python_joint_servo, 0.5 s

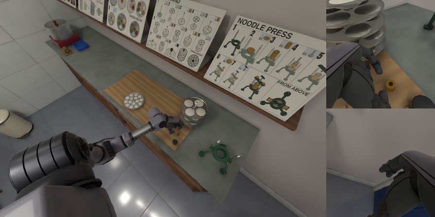R joints 21 3 116 -7 -100 0, 523 -318 283, 0 -13 -99, 99 -11 1, 96, tips 15 -12 123, 26 105 124, 5 106 125, -16 106 122, -40 102 103. L joints -4 19 100 40 -59 12, 461 290 51, -4 -46 -89, -100 -5 7, 18, tips 15 -23 108, 23 -69 110, 5 -44 74, -11 -40 66, -27 -38 59. Torso joints 550. Base. Head 56 57. Camera 199 58 850, 30 46 -84, 83 -55 0
right.servo_j([0.370, 0.048, 2.026, -0.125, -1.745, 0.007])
right.gripper.move(0.096)
right.move_thumb(0.015, -0.012, 0.123)
right.move_index(0.026, 0.105, 0.124)
right.move_middle(0.005, 0.106, 0.125)
right.move_ring(-0.016, 0.106, 0.122)
right.move_little(-0.040, 0.102, 0.103)
left.servo_j([-0.069, 0.334, 1.742, 0.692, -1.030, 0.202])
left.gripper.move(0.018)
left.move_thumb(0.015, -0.023, 0.108)
left.move_index(0.023, -0.069, 0.110)
left.move_middle(0.005, -0.044, 0.074)
left.move_ring(-0.011, -0.040, 0.066)
left.move_little(-0.027, -0.038, 0.059)
torso.move(0.550)
base.move(0.000, 0.000, 0.000)
head.move(0.984, 0.992)

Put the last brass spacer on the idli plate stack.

right.servo_j([0.370, 0.049, 2.026, -0.124, -1.746, 0.007])
left.servo_j([-0.047, 0.279, 1.701, 0.650, -1.023, 0.176])
left.move_thumb(0.015, -0.024, 0.108)
left.move_index(0.023, -0.070, 0.110)
left.move_ring(-0.012, -0.041, 0.065)
